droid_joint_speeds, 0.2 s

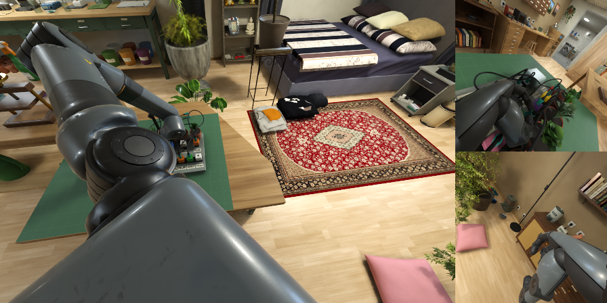R joints 135 94 -131 121 -90 106 -40, 391 -339 298, -1 0 -100, -20 -98 0, 28, tips 17 16 108, 27 77 109, 6 44 75, -13 40 67. L joints 62 104 -119 99 -111 83 62, 144 644 78, -14 87 -48, 93 28 24, 0, tips 14 -37 107, 25 -56 110, 6 -45 63, -14 -43 57. Torso joints 618. Base. Head 43 54. Camera 103 49 622, 42 40 -81, 68 -73 0

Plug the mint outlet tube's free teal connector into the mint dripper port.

[0.00, 0.00, 0.00, 0.00, 0.00, 0.00, 0.00, 0.71, 0.000, 0.000, 0.000, 0.000, 0.000, 0.000, 0.000, 0.000, 0.000, 0.000, 0.000, 0.000, -0.01, -0.02, 0.00, 0.01, 0.00, 0.00, 0.03, 1.00, -0.004, 0.011, 0.005, 0.000, -0.005, 0.005, 0.000, 0.000, 0.000, 0.000, 0.000, 0.000, 0.000, 0.000, 0.000, 0.00, 0.00, 0.00]
